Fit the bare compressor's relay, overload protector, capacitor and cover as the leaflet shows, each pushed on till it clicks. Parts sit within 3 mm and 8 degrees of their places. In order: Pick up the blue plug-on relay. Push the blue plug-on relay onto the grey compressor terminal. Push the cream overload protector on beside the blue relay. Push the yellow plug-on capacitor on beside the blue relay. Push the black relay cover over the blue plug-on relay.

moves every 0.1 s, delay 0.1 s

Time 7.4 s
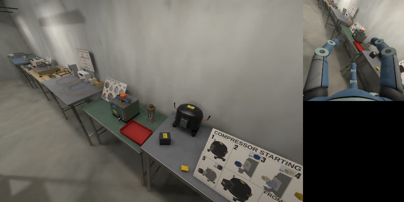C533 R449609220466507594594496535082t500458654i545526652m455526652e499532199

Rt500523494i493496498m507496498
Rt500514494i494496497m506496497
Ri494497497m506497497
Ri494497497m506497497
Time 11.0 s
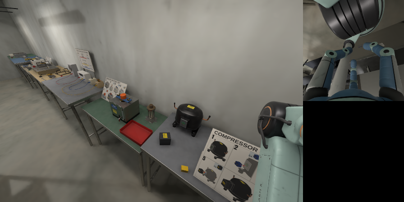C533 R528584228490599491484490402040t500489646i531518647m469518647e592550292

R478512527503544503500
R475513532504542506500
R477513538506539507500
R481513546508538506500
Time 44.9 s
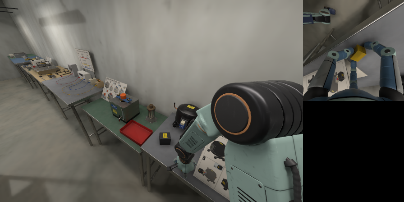C533 R542669326517598506520491598041t500492647i534519647m466520647e537529286

Ri490495502m512493501
Ri489494501m512493499
Ri487493499m511494498
Rt500500499i485492497m514493496
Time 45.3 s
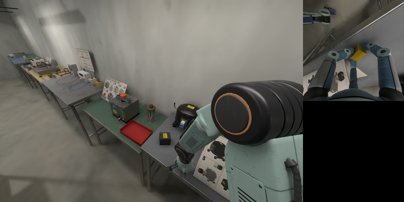C533 R542669326517598506520490598028t500492647i527515649m477512649e537529286

hold
Rt500502498m514496496
Rt500503498m514498496
Rt500505498
Rt500506498
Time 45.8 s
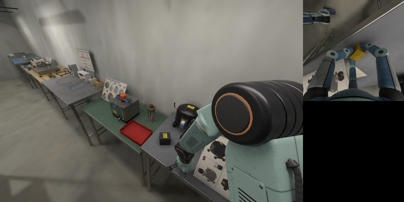C533 R542669326517598506520490598027t500491646i526514650m477510649e537528286

hold
hold
R500493499
R500485500
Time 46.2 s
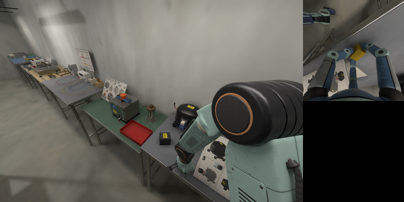C533 R542669326517598506520490598026t500492647i526514650m477511649e538528285

R500482500t500501500
R500484500
R500490500t500501500
Rt500502499i485496496
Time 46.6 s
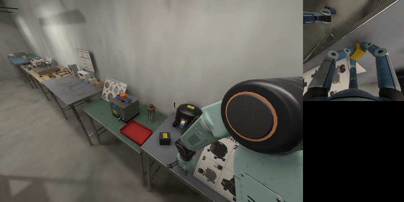C533 R542662326517598506520491598027t500491647i527512650m477511649e538524279

Rt500503498m513496496
Rt500505496i485497496
R499498502
R496492509500501500500
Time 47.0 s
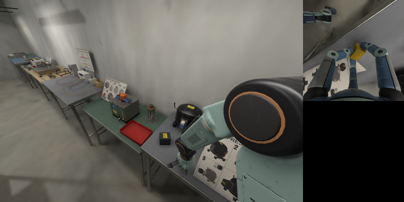C533 R542661326517598506520491598026t500491646i527513650m477511649e538524279

R494485519500504500500
R493482533501511501500
R493482544502518503500
R496482549501519503500
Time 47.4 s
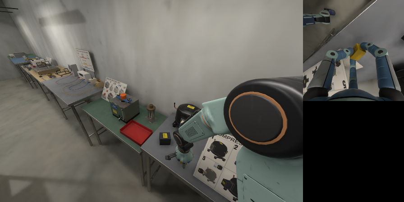C533 R540655337516599505531490595026t500492646i526513650m477511649e538525281

R500482550501517503500
R501483550501513502500
R500484550501510501500
R499486550501508501500
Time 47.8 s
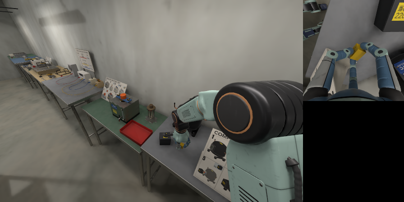C533 R540647358514599502553491585026t500492646i526513650m477511649e538532291

R501488547501506501500
R505493538501504500500
R508497525501502500500
R506499512
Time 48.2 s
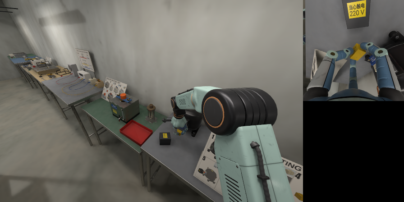C533 R541643376513599501560491580026t500492646i526513650m477511649e539539299

hold
R501500500
hold
R500500500501500500500
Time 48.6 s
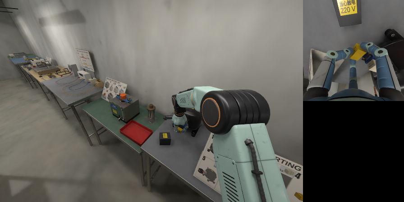C533 R543642378513599502560491580026t500492646i526513650m477511649e540540300

R500501500502499498500
R500501500503499497500
R501501501504499496500
R502501502504499496500
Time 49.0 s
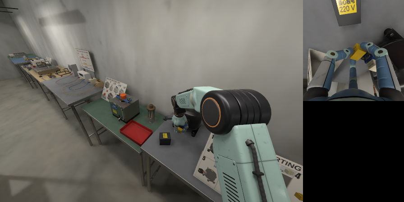C533 R543643378516599505559486580026t500492646i526513650m477511649e539539299

R504501505503499497500
R506501507502499498500
R506500508
R504500507
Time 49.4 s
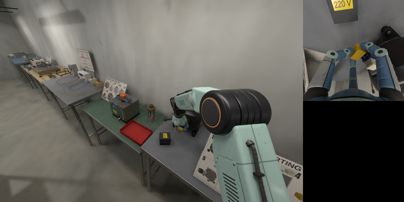C533 R545643381520598510557481580026t500492646i526513650m477511649e539539299

R502500504
hold
hold
R503500503
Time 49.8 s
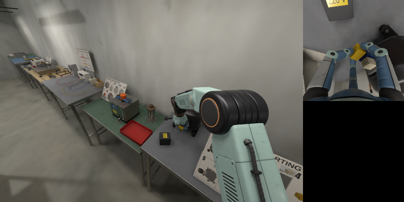C533 R546643382520598510557481580026t500492646i526513650m477511649e539540300

R505500507
R506500509
R506499509t500502501m513498496
R506500508t500506501i486500497m513500497
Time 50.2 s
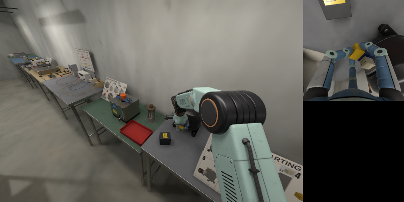C533 R547643384519598509557481580027t500488647i526510650m477508649e540542302

R505501506t500511499i486502497m514502497
R502501502t500518495i487503497m514504497
R499501498t500523489i486501496m514501496
R498501496t500524485i486498496
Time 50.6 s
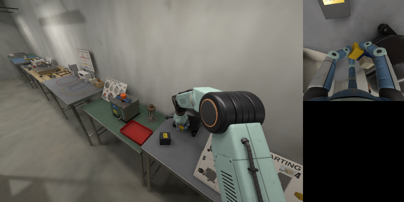C533 R547643384519598509557482580027t500489650i526511650m477509650e540541302

R497501495
R498500497
hold
hold
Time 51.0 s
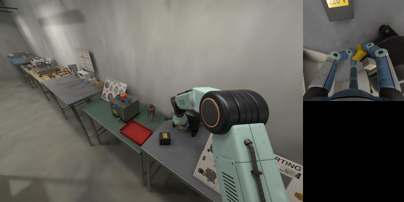C533 R545643382520598510557481580024t500497645i526516651m477514650e539540300

Rt500486502
Rt500484502
Rt500484502
R499500498t500496502i486494496m513496496
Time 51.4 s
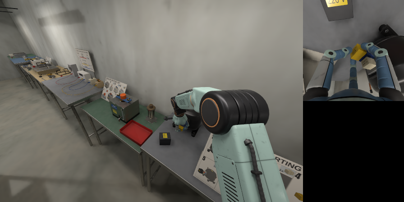C533 R546643382520598510557480580033t500483647i527514651m477512650e539540300

Rt500505501
Rt500508500
hold
hold
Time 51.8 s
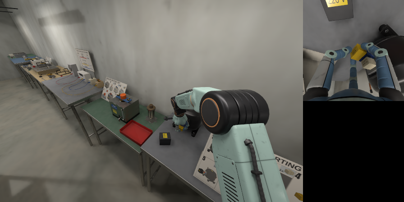C533 R546643382520598510557480580029t500489647i527515651m477512650e539540300

hold
Rt500501499i504502500m492505500
Ri507504500m487507500
Ri509505500
Ri505503499m492505499
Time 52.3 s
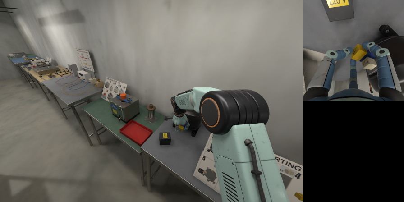C533 R546643382520598510557481580040t500490646i532518651m467518650e539540300

Ri501501498m499501498
Ri498499497m502500497
hold
hold
Ri500501499
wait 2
R495492494t500475500i499499499m502499499
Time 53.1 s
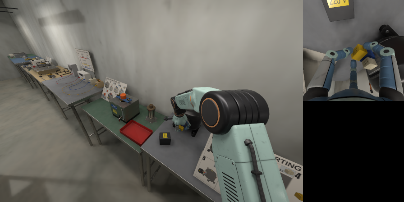C533 R546643382520598510557481580041t500490646i532519647m467519647e539540300

R489482489500502500500t500467501i509505500m492505500
R483470493499510497500t500465500i514508500m486508500
R480464500499518494500t500478499
R472470506501525491500t500488499
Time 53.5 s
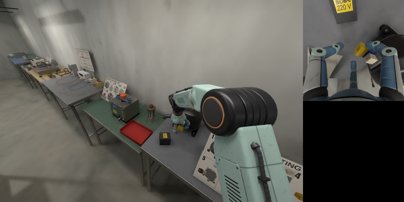C533 R540634379523597507564479574078t500455647i541524647m459524647e535537297

R465482507503529489500
R459497506505529487500
R455508503508528486500
R455517500510524486500
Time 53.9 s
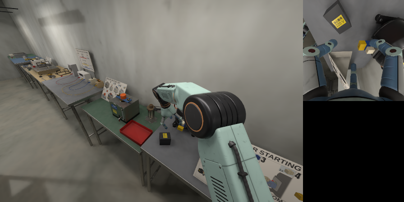C533 R525628381540592500584464540090t500447646i545526647m454527647e523547303

R457522497511521488500
R461527494512518489500
R468529494511515491500
R481527495507509495500
